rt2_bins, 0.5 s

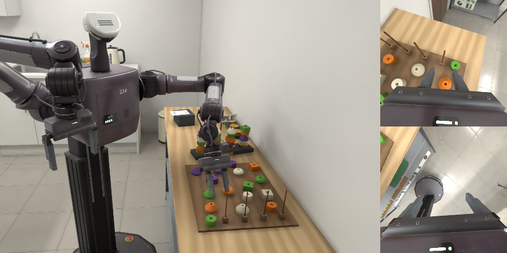R 332 -295 318, 0 0 -100, 0 -100 0, 110. L 566 95 111, 48 -30 -82, -51 -86 1, 44. Base. Camera 994 -640 702, -57 73 -38, 78 62 3

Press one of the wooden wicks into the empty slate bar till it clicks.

0 128 128 128 128 128 128 0 139 125 111 129 127 130 152 128 128 128
